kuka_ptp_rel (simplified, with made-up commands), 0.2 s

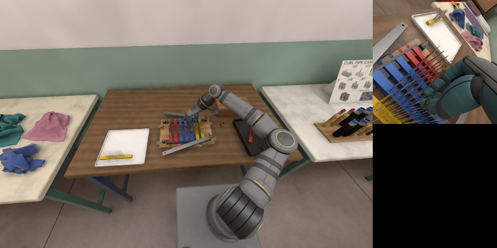R joints 53 81 97 92 -48 74 -58, 478 96 95, 0 4 -100, -8 100 4, 4, tips 13 29 104, 17 46 106, 3 46 105. Torso joints 508. Base. Head -4 50. Camera 17 153 636, 64 -5 -77, -7 -100 0

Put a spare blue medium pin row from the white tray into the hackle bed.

PTP_REL {A1 -0.42, A2 0.08, A3 -0.21, A4 -0.66, A5 0.14, A6 0.27, A7 -0.17}
GRIP(0.0)
